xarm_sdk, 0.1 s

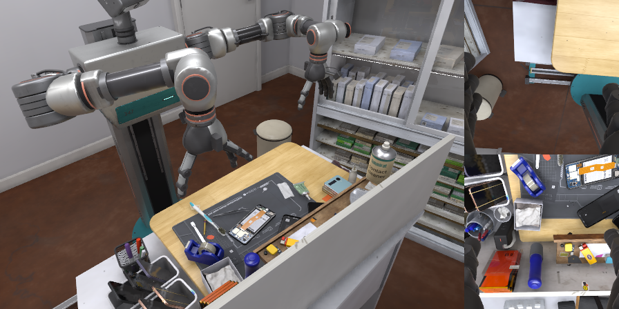R 669 -107 318, 0 0 -100, -1 100 0, 126, tips 0 -74 145, 23 102 130, 0 72 147, -23 102 130. L 469 497 214, 0 0 -100, 1 -100 0, 126, tips 0 74 145, 23 -72 147, 0 -72 147, -23 -72 147. Base. Camera 1155 -382 792, -65 46 -60, 61 79 -6
right.set_servo_cartesian([669.4, -107.3, 317.7, -180.0, 0.0, -179.3])
right.set_gripper_position(850)
right.move_thumb(0.0, -73.8, 145.2)
right.move_index(23.0, 101.8, 129.7)
right.move_middle(0.0, 71.6, 147.0)
right.move_ring(-23.0, 101.8, 129.7)
left.set_servo_cartesian([468.9, 496.7, 214.3, 180.0, 0.0, 0.7])
left.set_gripper_position(850)
left.move_thumb(0.0, 73.7, 145.2)
left.move_index(23.0, -71.7, 146.8)
left.move_middle(0.0, -71.7, 146.8)
left.move_ring(-23.0, -71.7, 146.8)
base.move(0.0, 0.0, 0.0)

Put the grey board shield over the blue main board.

right.set_servo_cartesian([667.2, -103.8, 301.7, -180.0, 0.0, -173.3])
right.set_gripper_position(718)
right.move_thumb(0.0, -63.5, 145.0)
right.move_index(23.0, 102.8, 129.3)
right.move_middle(0.0, 61.5, 146.8)
right.move_ring(-23.0, 102.8, 129.3)
left.set_servo_cartesian([474.9, 482.7, 211.3, 180.0, 0.0, 6.7])
left.set_gripper_position(719)
left.move_thumb(0.0, 63.5, 144.9)
left.move_index(23.0, -60.8, 146.9)
left.move_middle(0.0, -60.8, 146.9)
left.move_ring(-23.0, -60.8, 146.9)
base.move(0.0, 0.1, 0.0)
